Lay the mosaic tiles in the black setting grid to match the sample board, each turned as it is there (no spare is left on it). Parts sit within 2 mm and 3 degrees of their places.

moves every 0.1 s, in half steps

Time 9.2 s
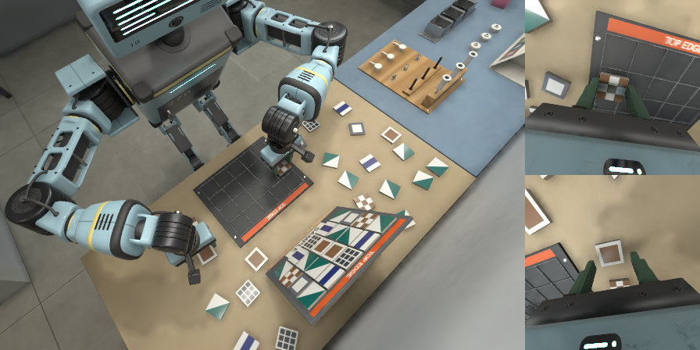C565 R450688280500600500419500442062e374633294 L506687344500600500425500434047e541634413

hold
hold
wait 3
R503502500
R505506496500502500500
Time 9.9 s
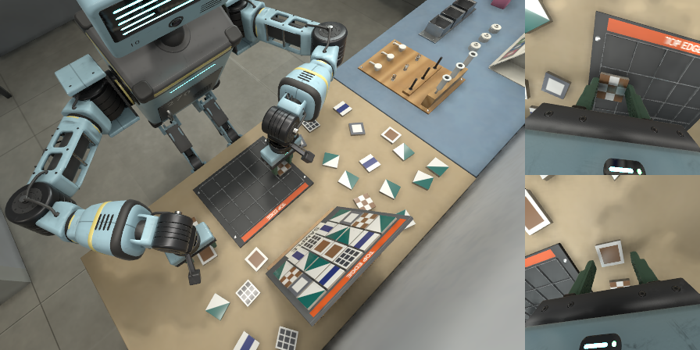C565 R451688280500600500418500442062e374633294 L506687344500600500425500434047e541634412

R508512496 L502506501
R508516496500502500500 L503514500
R505518496 L503518500
R502518497e506502499 L500518500
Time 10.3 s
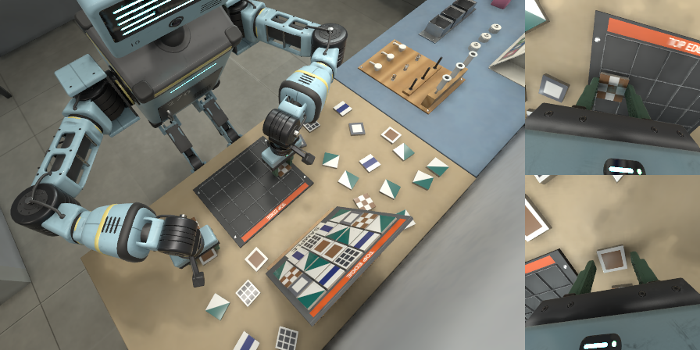C565 R452692279500600500418500443062e376635294 L506690344500600500425500434047e541635413

R501516498e503500500 L500516500
R500510500 L500510500
L500506500
R500502500500500500481 L500502500500500500510
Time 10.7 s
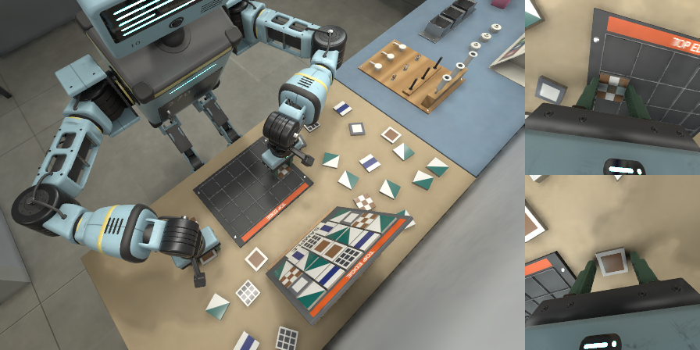C565 R452693279500600500418500443062e376635293 L506692344500600500425500434048e541637413

L500500500500500500509
hold
L500500500
R500496500 L500498500
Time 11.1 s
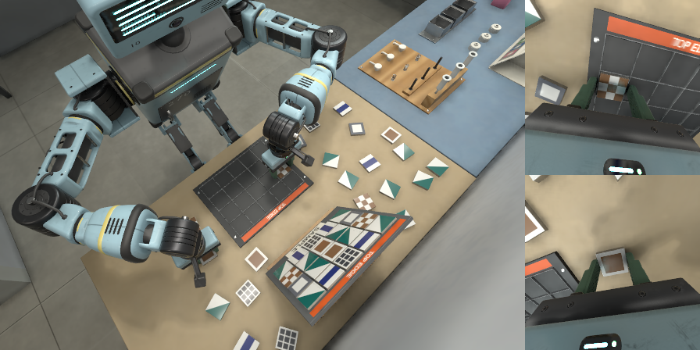C565 R452694279500600500418500443047e376635293 L506692344500600500425500434056e541637413

R499482502500500500495 L500488503
R502464504 L501478506500500500506
R510460520 L503474522
R519464540500498500500 L506476545500502500500e522484537
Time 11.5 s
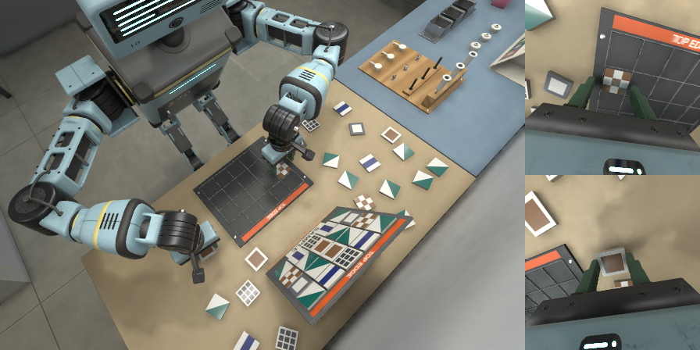C565 R454687282500600500418500443047e376633294 L506687347500600500424500434062e542635414

R532470566499496502500 L511482574500504500500e531484557
R541476588499494502500 L512488598500506500500e538488578
R547486600502494501500 L514494615500508500500
R550494605503494500500 L515498621502508501500
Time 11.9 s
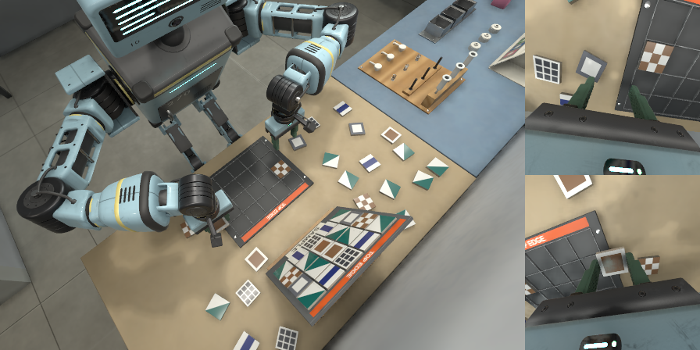C565 R463682301500600500420500440047e384629294 L509685370500600499421500438062e550633431

R552500609501494498500e565490510 L515506618502506501500
R551502608500494500500e570488514 L512512611502506501500
R547506602500494500500e571492517 L510514591
R543510594500494500500e571498520 L508514567503504500500
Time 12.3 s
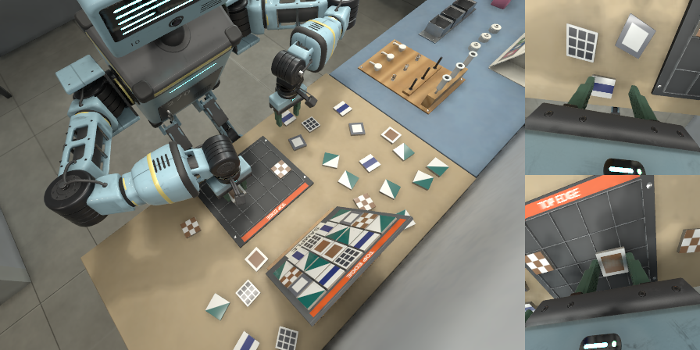C565 R474683325500600499423499436047e399627297 L512687391500600499419499441062e556635453

R537514577501494498500e559502518 L505510542
R529514558501496498500 L503506522
R516512535 L499504507
R509508517 L499502502
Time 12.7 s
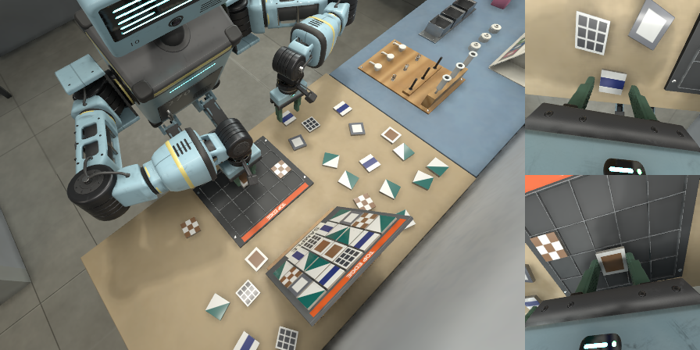C565 R479686335500600500425500434047e409628300 L512688396500600500418500442062e556635459

R505504506
hold
R500500500500498500500
hold
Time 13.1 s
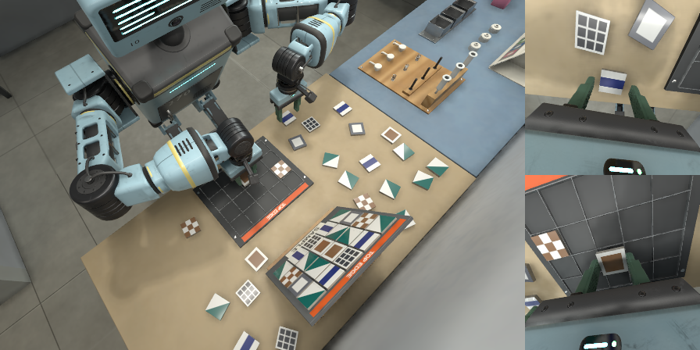C565 R479686336500600500425500434047e410628301 L512688396500600500419500442062e556635459

hold
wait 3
R499506502 L500508500500498500500
R499512502 L500516500500496500500
R499516502 L500520503500496500500
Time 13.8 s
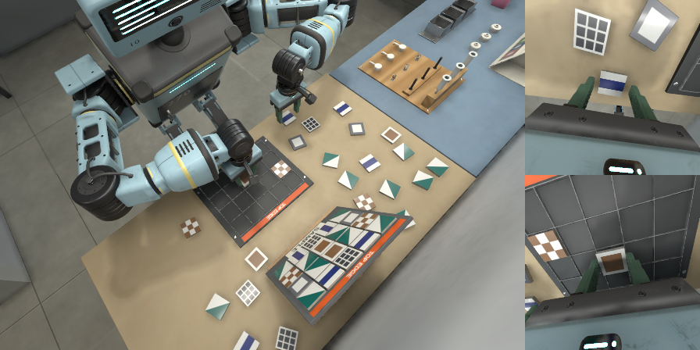C565 R479688336500600500425500434047e410629301 L512690396500600500420500441062e556636459

R500516500 L500522503500496500500
R500514500500498500500 L500518500
R500510500 L500512500
R500506500 L500506500
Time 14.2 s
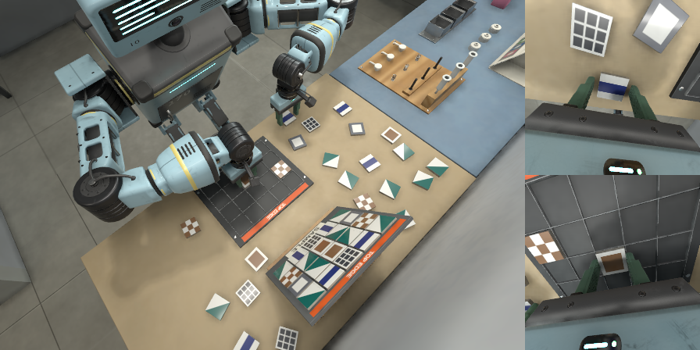C565 R479691336500600500426500433047e410630301 L512694396500600500420500439062e556638459

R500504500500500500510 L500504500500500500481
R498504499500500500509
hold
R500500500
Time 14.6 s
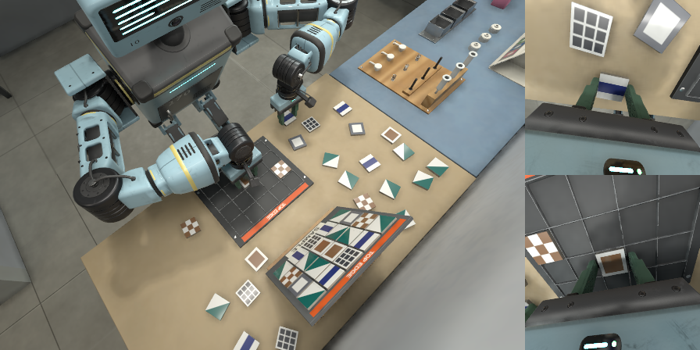C565 R479691336500600500426500433056e410631300 L512694396500600500421500439047e556639459

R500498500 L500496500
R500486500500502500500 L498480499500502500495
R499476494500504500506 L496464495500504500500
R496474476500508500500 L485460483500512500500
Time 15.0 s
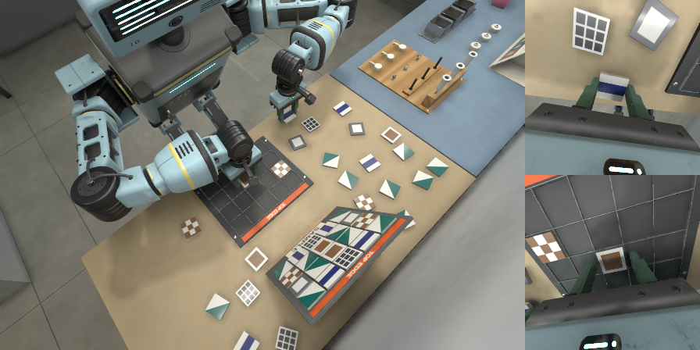C565 R479689336500600500425500434060e410630300 L512690396500600500420500441047e556637459

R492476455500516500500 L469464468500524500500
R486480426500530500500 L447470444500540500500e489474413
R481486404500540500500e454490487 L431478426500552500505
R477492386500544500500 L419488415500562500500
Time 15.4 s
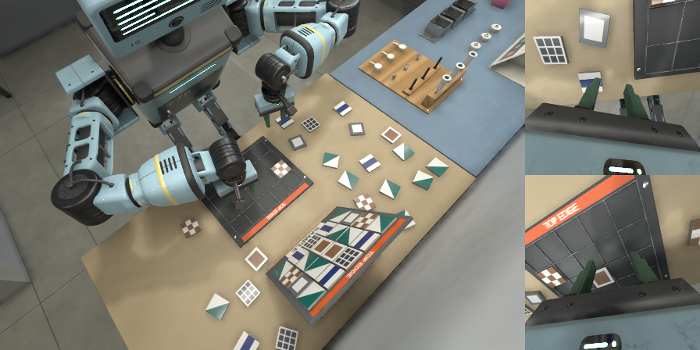C565 R476684321500600500413500451062e402628298 L502684384500600500406500465043e553632441

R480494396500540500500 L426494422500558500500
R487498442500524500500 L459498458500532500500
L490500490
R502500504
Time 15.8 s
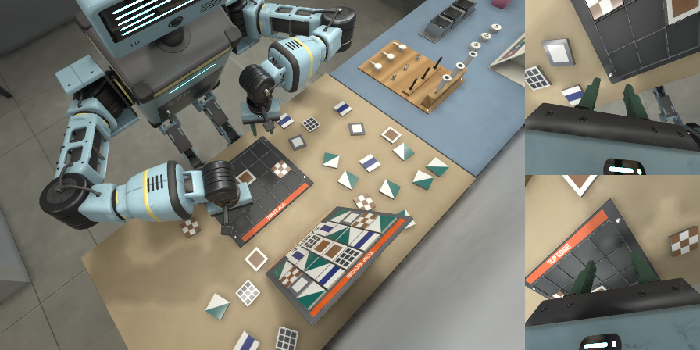C565 R473684307500600500405500468062e396628296 L492683374500600500400500491043e548632426

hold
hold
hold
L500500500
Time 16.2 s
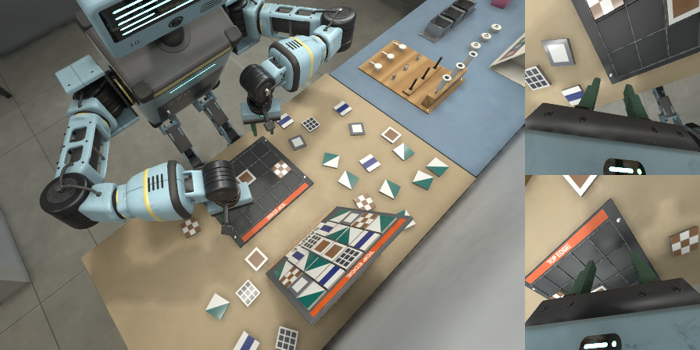C565 R473684307500600500405500468062e396628296 L492683374500600500400500491043e548632426

hold
hold
R500492497 L502496501
R499486494500502500500 L504494505500496500519
R496486479500510500500 L516494518500486500500
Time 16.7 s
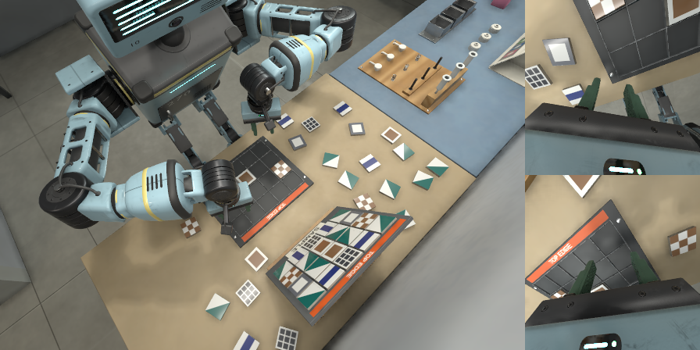C565 R473682306500600500405500469062e396627296 L492682375500600500401500490047e549631427

R490488457500518500500 L533498533500472500500
R487490429500528500500 L552506553500454500500
R484492407500536500500 L567516567500442500500
R479496393500542500500 L562524563500446500500
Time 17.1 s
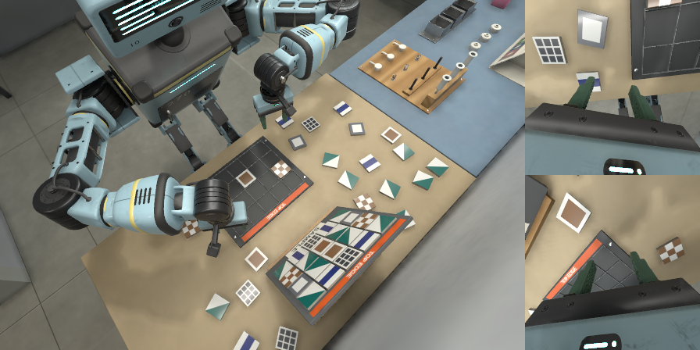C565 R471680292500600500401500488062e393628296 L503683385500600500409500459062e554633443

R477498386500546500500 L548526550500458500500e513512578
R477502383500546500500 L529520531500474500500e505506549
R478506382500546500500 L518514516500486500500
R480514386497544500500
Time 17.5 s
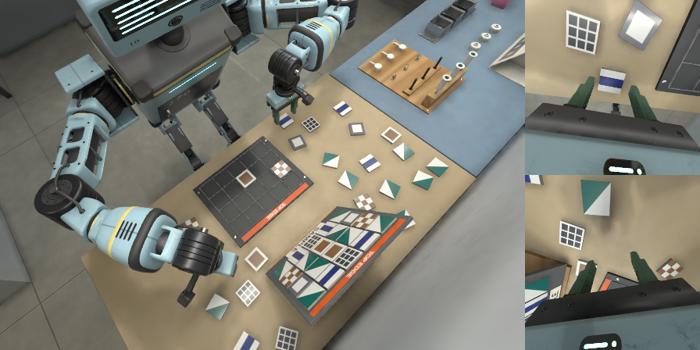C565 R465680266500600501403500523062e394629296 L510688393500600500420500440062e556635455

R481522394497540500500
R485526415498532499500 L500500500
R489528436498526499500
R495522461497516500500
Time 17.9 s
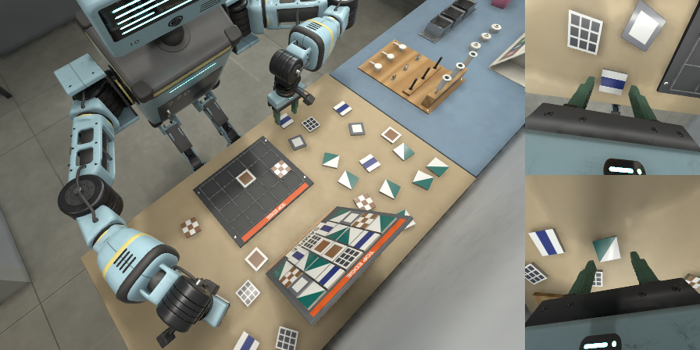C565 R462686247500600501412500548062e403633298 L510688393500600500421500439062e556635455

R499516479499508502500
R500508490
hold
R500500500
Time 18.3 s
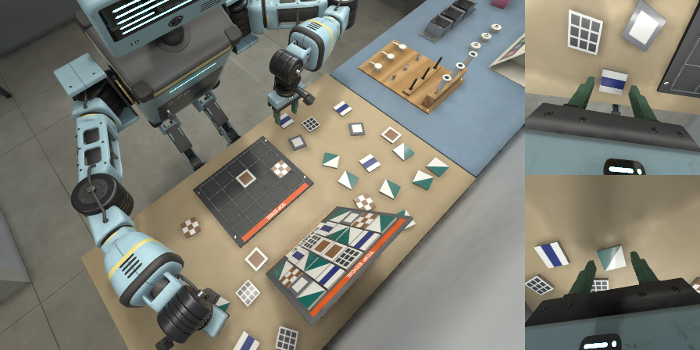C565 R461688244500600501414499551062e407634299 L510688393500600500421500439062e556635455

hold
hold
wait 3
L498508499
L498516499
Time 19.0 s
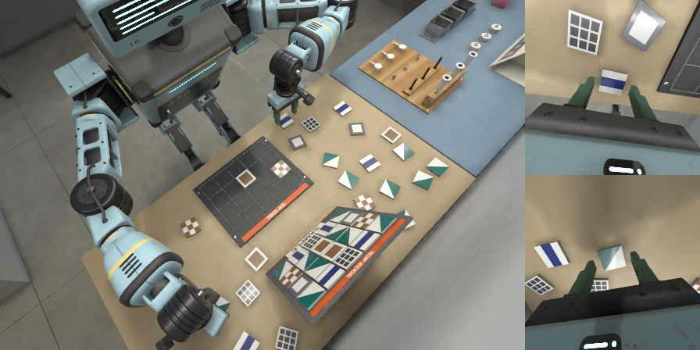C565 R461688245500600500414500551062e406634299 L510689393500600500421500439062e556636455

L498522499
L498522499
L500518500
L500512500
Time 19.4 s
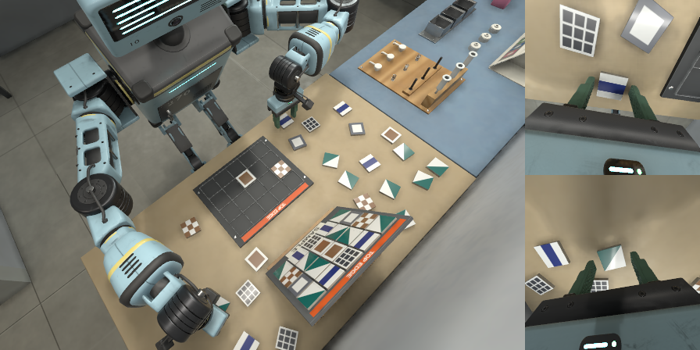C565 R461688244500600500414500551062e406634299 L510693393500600500421500439062e556638455

L500506500
L500504500500500500481
hold
hold
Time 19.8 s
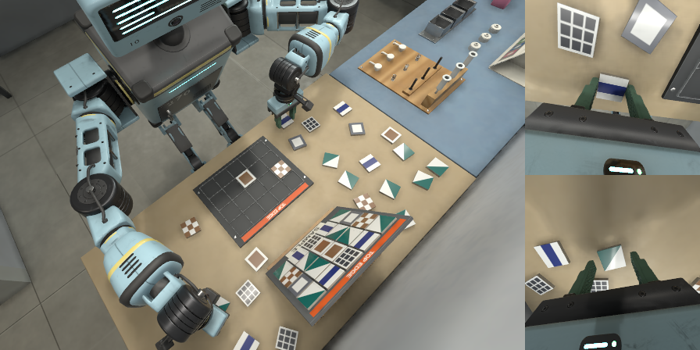C565 R461688244500600500414500551062e406634299 L510694393500600500420500439048e556639455

hold
L500496500
L498480499500500500495
L495464496500502500500
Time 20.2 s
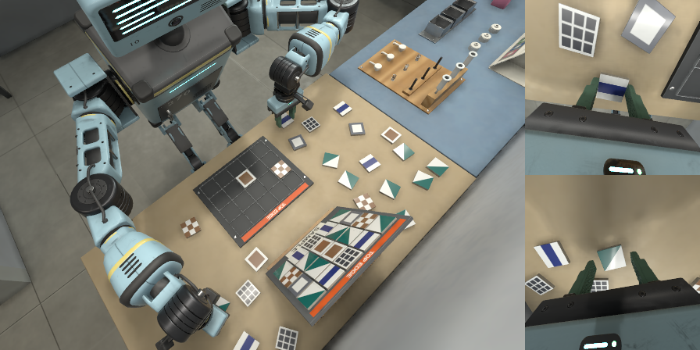C565 R461688245500600500414500551062e406634299 L510693393500600500421500439047e556638455

L484460485500512500500
L471464469500524500500
L452470448500540500500e487476422
L436478430500554500500e475478395
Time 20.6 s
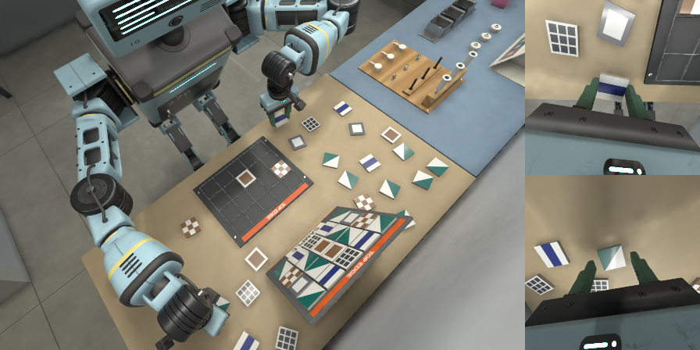C565 R461688245500600500414500551062e406634299 L504685386500600500411500455047e554633444

L424486418501562498500e465484382
L418492413500566500500
L416498412500568500500
L418502413500566500500
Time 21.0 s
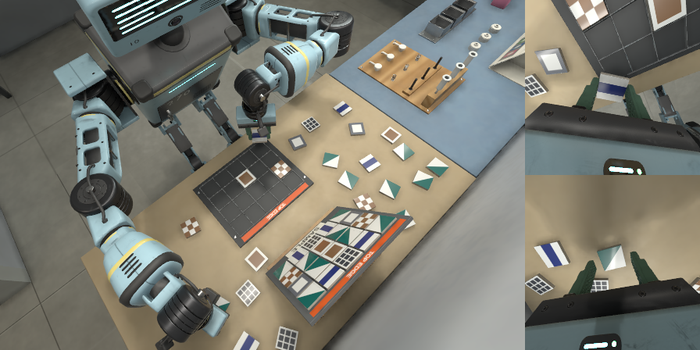C565 R461688244500600500414500551062e406634299 L489683370500600501400500496047e544632418

L418502413500566500500
L421502413499566502500e428500414
L423506417497566500500
L429512422497560500500
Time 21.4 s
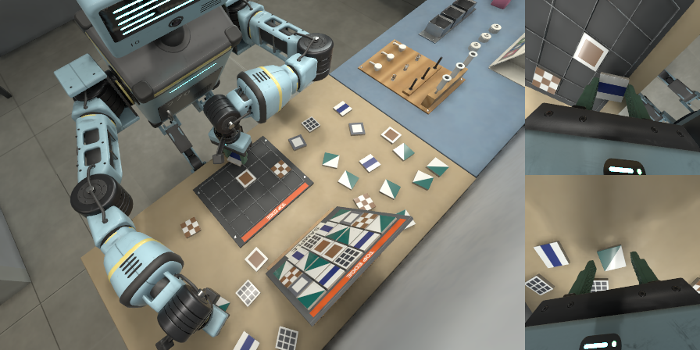C565 R461688244500600500414500551062e406634299 L468683349500600501414500551047e528632398

L442514437500548500500
L457514451500536500500
L475512470497522500500
L487508485497512500500
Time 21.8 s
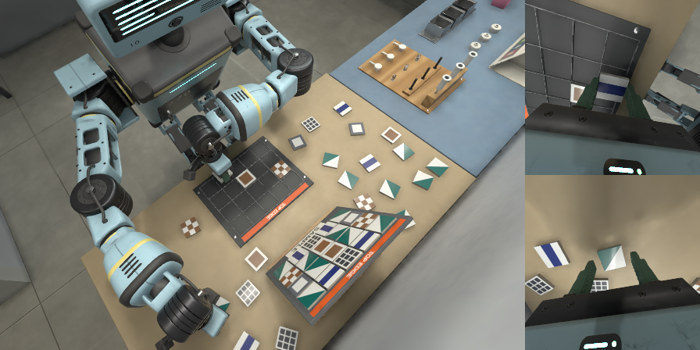C565 R461688244500600500414500551062e406634299 L459686339500600501431499572047e516635389

L496504492
L500502497
L500500500500500500500
hold
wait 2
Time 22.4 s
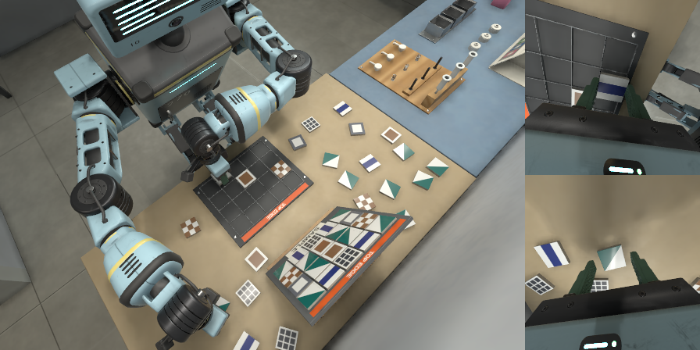C565 R461688245500600500414500551062e406634299 L458687337500600500434500575047e515635388

hold
hold
R502508501498496499500 L504506501
R504516501498492499500 L506514502
R504522501500494500500 L503518502
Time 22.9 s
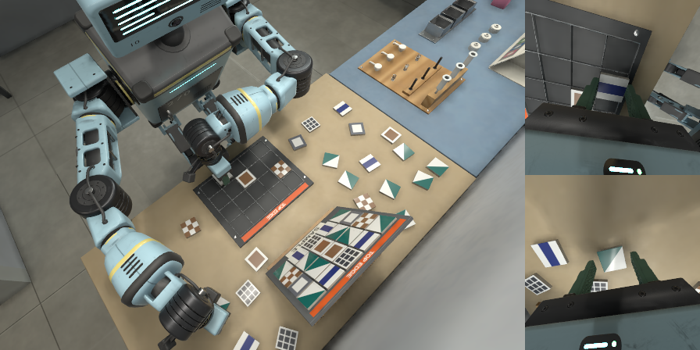C565 R462690245500600500412500548062e405635298 L458689338500600500434500575047e516636389

R505522504500496500500 L502518501
R502518501 L500514500500502500500
R500512500 L500510500
R500508500 L500506500500500500500
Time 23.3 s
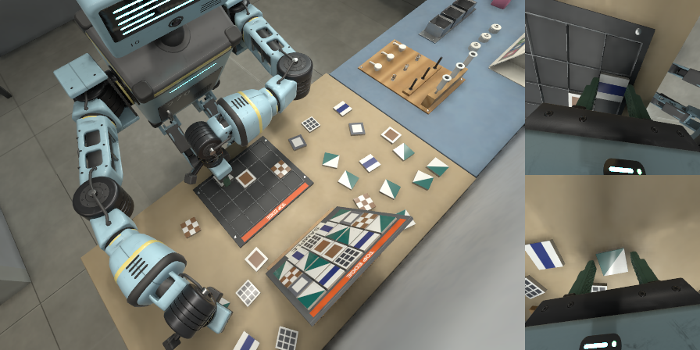C565 R462694245500600500412500547062e406637298 L458692338500600500434500575047e516638389

R500504500500500500481 L500504500500500500510
L500500500500500500509
L500500500
hold
R500496500 L500498500
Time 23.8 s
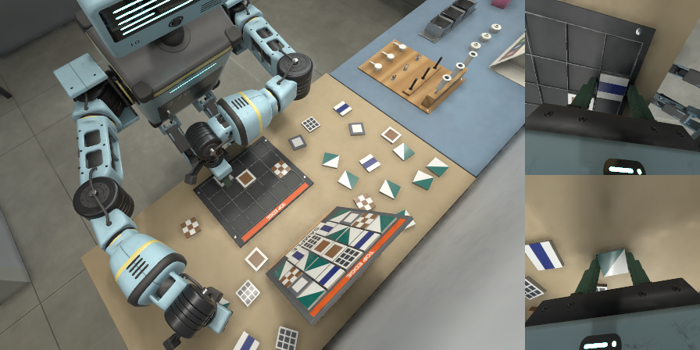C565 R462694245500600500412500547047e406637298 L458692338500600500434500575056e516638389

R500480500500500500495 L502488501e502486501
R501464506500502500500 L505476504500496500506
R498458519500512500500 L517472514500488500500
R495462536500522500500 L534476524500480500500
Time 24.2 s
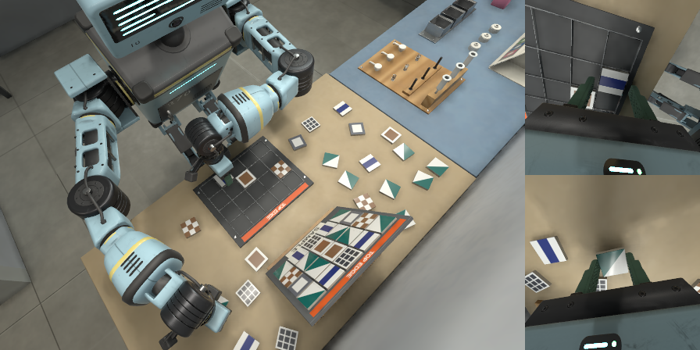C565 R462688247500600499413500550047e403634298 L460688339500600500431500572062e518635390

R490470555500536500500e438474485 L557480537500470500500
R486480573503546500500e431476487 L572486548500460500500
R485488587503556500500e432482490 L586492559500452500500
R485494597503562500500e441486495 L595496566502446501500
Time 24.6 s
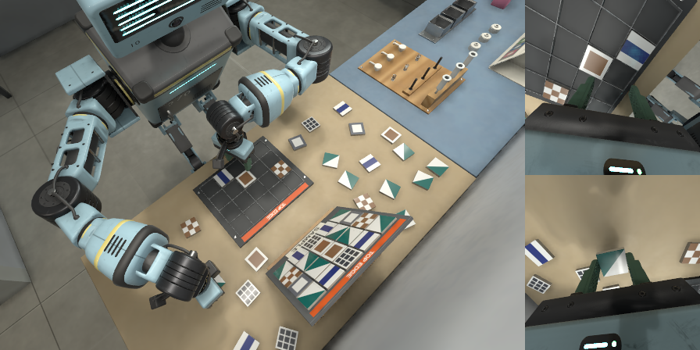C565 R460683259500600499430501572047e389629295 L473685347500600499416500554062e532633401

R485496600503566500500 L600498567502444501500
R484500602502566501500 L600500567500444500500
R484502602502564501500 L600500567500444500500e560498602
R484502602503566500500 L601500569500444500500
